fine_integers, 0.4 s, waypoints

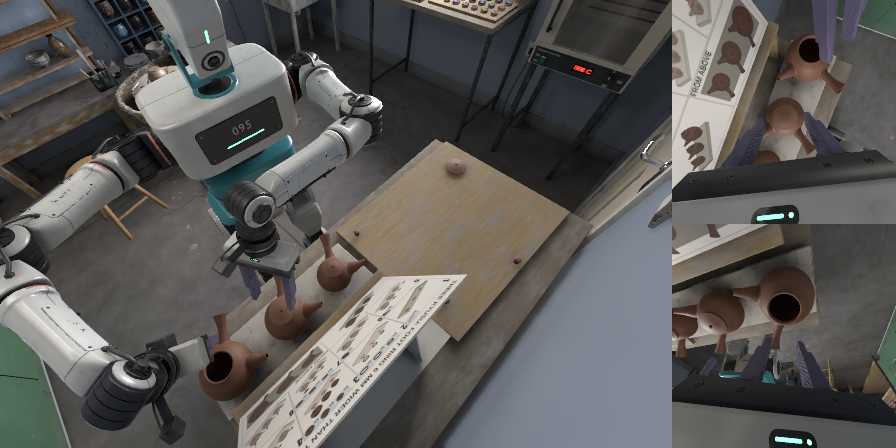R 450 -327 197, -41 13 -90, -30 -96 -1, 45. L 468 -154 214, 16 -22 -96, -81 -59 0, 73. Base. Camera 758 -133 836, -48 27 -84, 60 80 -9
45041,-32701,19709,-29654,4466,6630,4500,46801,-15353,21384,26710,-13589,3644,7314,0,0,0

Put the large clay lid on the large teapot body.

45045,-32691,19713,-29655,4466,6628,4500,46786,-15348,21362,26724,-13594,3643,7314,1,3,-222
